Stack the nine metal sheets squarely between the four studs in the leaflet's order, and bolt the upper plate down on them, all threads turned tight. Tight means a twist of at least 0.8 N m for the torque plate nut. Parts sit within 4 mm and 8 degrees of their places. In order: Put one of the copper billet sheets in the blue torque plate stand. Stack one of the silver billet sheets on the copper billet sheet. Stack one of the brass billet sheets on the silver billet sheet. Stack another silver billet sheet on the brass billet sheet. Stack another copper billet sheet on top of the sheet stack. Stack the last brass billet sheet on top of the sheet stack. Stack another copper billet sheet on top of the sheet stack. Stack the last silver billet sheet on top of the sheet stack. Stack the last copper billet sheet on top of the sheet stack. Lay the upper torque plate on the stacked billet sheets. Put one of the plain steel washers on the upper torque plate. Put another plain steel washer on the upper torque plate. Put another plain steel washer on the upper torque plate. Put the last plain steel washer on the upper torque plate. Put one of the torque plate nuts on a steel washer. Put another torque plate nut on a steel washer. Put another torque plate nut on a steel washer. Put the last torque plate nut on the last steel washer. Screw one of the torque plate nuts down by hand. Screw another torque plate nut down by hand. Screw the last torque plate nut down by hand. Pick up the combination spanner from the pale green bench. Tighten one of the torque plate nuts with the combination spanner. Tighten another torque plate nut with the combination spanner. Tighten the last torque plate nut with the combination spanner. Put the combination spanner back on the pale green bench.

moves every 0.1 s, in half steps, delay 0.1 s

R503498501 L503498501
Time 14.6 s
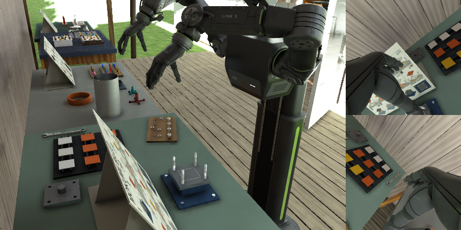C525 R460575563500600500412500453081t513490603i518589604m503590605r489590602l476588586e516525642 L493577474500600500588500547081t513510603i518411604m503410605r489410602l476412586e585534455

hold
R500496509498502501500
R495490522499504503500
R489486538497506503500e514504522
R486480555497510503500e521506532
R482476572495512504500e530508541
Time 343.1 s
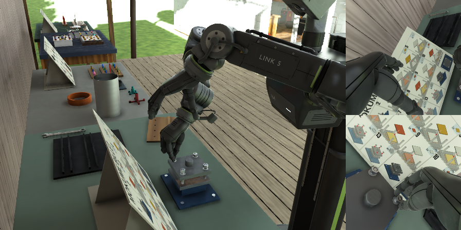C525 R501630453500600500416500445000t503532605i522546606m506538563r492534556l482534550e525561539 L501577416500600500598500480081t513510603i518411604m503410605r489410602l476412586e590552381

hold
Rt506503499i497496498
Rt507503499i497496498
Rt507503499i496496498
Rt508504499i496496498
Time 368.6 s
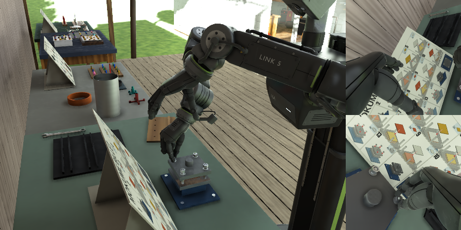C525 R501630453500600500416500445000t505532605i521547606m506538564r492534556l482534550e525562539 L501577416500600500598500480081t513510603i518411604m503410605r489410602l476412586e590552381

Rt507504499i496496498
Ri496496498
Rt507505498i496495498
Rt507506498
Ri499494498
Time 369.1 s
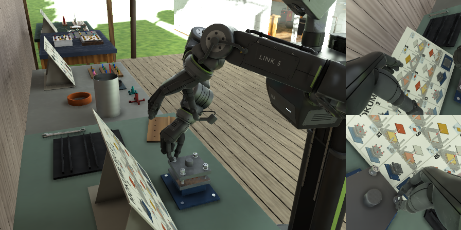C525 R501630453500600500416500445002t509529605i515549606m506538564r492534556l482534550e525562539 L501577416500600500598500480081t513510603i518411604m503410605r489410602l476412586e590552381

Rt503499500i499501500
Rt502496500i499504500
Rt501496500i499505500
Rt497497500i502503500
Rt492500500i507500500
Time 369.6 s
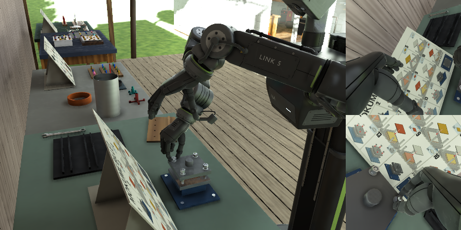C525 R501630453500600500416500445008t513525605i513553606m506538564r492534556l482534550e525562539 L501577416500600500598500480081t513510603i518411604m503410605r489410602l476412586e590552381

Rt489504500i510496500
Rt490506500i509495500
Rt497506499i504494499
Rt503507499i499493499
Rt507508499i496492498
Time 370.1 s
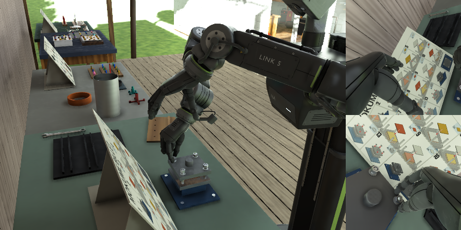C525 R501630453500600500416500445002t501529605i524549606m506538564r492534556l482534550e525562539 L501577416500600500598500480081t513510603i518411604m503410605r489410602l476412586e590552381

Rt507504500i496495499
hold
Ri497497499
Rt506503499i497496498
Rt506504499i496496498
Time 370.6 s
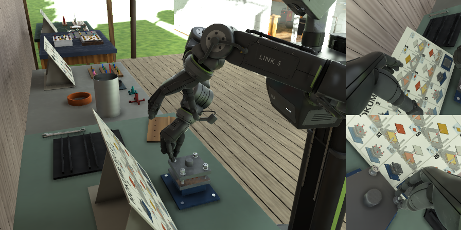C525 R501630453500600500416500445000t505531605i520547606m506538564r492534556l482534550e525562539 L501577416500600500598500480081t513510603i518411604m503410605r489410602l476412586e590552381

Rt507504498i496496498
Rt507505498i496495498
Rt507505498i497495498
Rt506506498
Rt503500500i499501500
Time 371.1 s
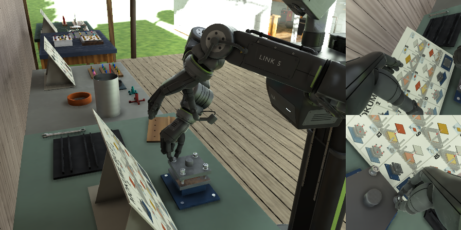C525 R501630453500600500416500445003t510528605i514549606m506538564r492534556l482534550e525562539 L501577416500600500598500480081t513510603i518411604m503410605r489410602l476412586e590552381

Rt502498500i499503500
Rt501496500i499505500
Rt499496500i501503500
Rt494498500i505501500
Rt490502500i509498500
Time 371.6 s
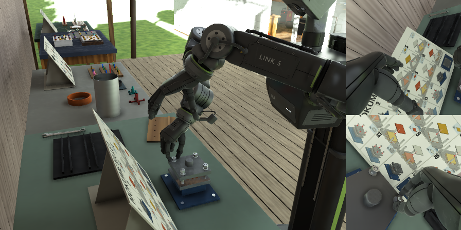C525 R501630453500600500416500445009t513524605i513554606m506538564r492534556l482534550e525562539 L501577416500600500598500480081t513510603i518411604m503410605r489410602l476412586e590552381

Rt490505500i510495500
Rt494507500i506495500
Rt500507499i501494499
Rt505508499i496493498
Rt506507499i495492498
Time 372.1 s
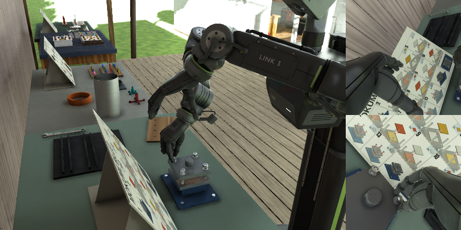C525 R501630453500600500416500445000t502530605i524548606m506538564r492534556l482534550e525562539 L501577416500600500598500480081t513510603i518411604m503410605r489410602l476412586e590552381

Rt506503500i497496499
hold
Rt506503499i497496498
Rt507503499
Ri496496498
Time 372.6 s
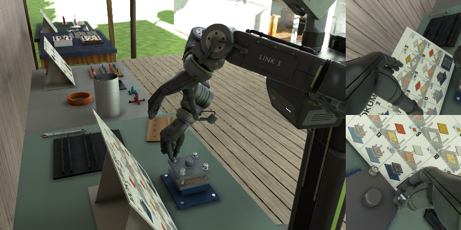C525 R501630453500600500416500445000t505531605i520547606m506538564r492534556l482534550e525562539 L501577416500600500598500480081t513510603i518411604m503410605r489410602l476412586e590552381

Rt507504498i496496498
Rt507505498i496495498
Rt507506498
hold
Rt503499500i499502500
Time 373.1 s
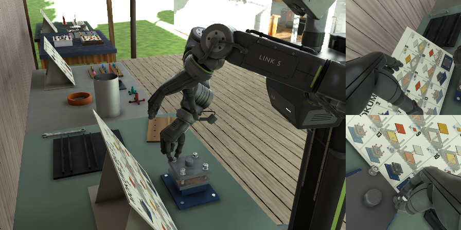C525 R501630453500600500416500445003t511528605i514549606m506538564r492534556l482534550e525562539 L501577416500600500598500480081t513510603i518411604m503410605r489410602l476412586e590552381

Rt502496500i499505500
Rt501496500
Rt496497500i503503500
Rt491501500i508499500
Rt489504500i511496500
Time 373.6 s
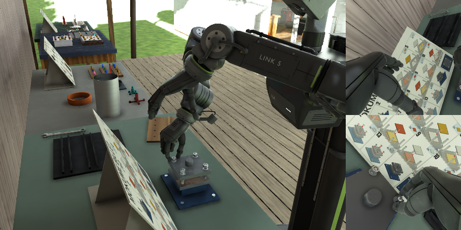C525 R501630453500600500416500445009t512524605i513554606m506538564r492534556l482534550e525562539 L501577416500600500598500480081t513510603i518411604m503410605r489410602l476412586e590552381

Rt492506500i508494500
Rt498506500i503494500
Rt503507499i497493499
Rt506508499i495492498
Rt506505500i496495499
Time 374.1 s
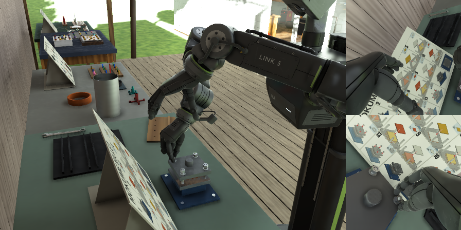C525 R501630453500600500416500445000t503531605i523547606m506538564r492534556l482534550e525562539 L501577416500600500598500480081t513510603i518411604m503410605r489410602l476412586e590552381

hold
Rt506503499i497496498
Rt507503499i497496498
Ri496496498
Rt507504498
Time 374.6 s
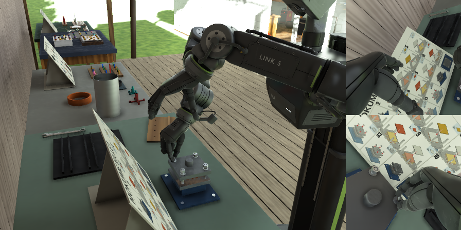C525 R501630453500600500416500445000t506530605i519548606m506538564r492534556l482534550e525562539 L501577416500600500598500480081t513510603i518411604m503410605r489410602l476412586e590552381

Rt507505498i497495498
Rt507506498i498495498
Ri498494498
Rt503500500i498501500
Rt502497500i499504500
